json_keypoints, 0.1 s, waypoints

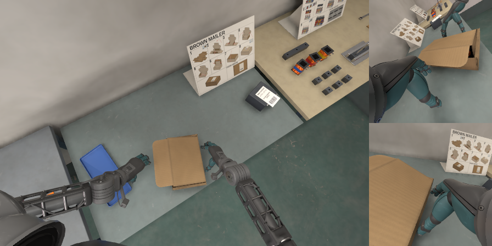R 400 5 855, -20 31 -93, 84 54 0, 96, tips 15 -11 123, 21 104 125, 4 105 125, -13 105 122. L 211 240 911, 1 0 -100, -98 18 -1, 81, tips 15 1 124, 21 -95 125, 4 -94 125, -13 -95 121. Base. Head 26 69. Camera 210 24 1737, 33 16 -93, 44 -90 0
{"right": {"points": [424.1, -32.8, 966.4, 351.5, -26.8, 854.8, 449.0, 36.1, 855.0], "thumb": [15.5, -10.6, 123.5], "index": [21.2, 104.4, 124.7], "middle": [4.1, 104.8, 125.0], "ring": [-12.8, 104.8, 121.7]}, "left": {"points": [209.2, 239.5, 1031.2, 161.2, 249.0, 910.6, 260.2, 230.9, 911.8], "thumb": [15.2, 1.3, 124.4], "index": [21.1, -94.9, 125.3], "middle": [4.4, -93.8, 125.2], "ring": [-12.5, -94.8, 121.4]}, "base": [0.0, 0.0, 0.000], "head": [0.452, 1.199]}

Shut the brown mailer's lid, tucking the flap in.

{"right": {"points": [423.3, -31.0, 966.4, 351.0, -24.7, 854.8, 447.8, 37.6, 855.0], "thumb": [15.8, -9.6, 123.5], "index": [20.8, 103.5, 125.1], "middle": [4.3, 105.3, 125.3], "ring": [-12.8, 105.0, 121.7]}, "left": {"points": [216.0, 227.0, 1021.2, 167.5, 235.1, 900.6, 267.0, 217.8, 901.8], "thumb": [15.2, 1.6, 124.5], "index": [22.6, -96.2, 125.3], "middle": [4.4, -93.9, 125.2], "ring": [-12.5, -95.0, 121.2]}, "base": [0.3, -0.2, 0.000]}
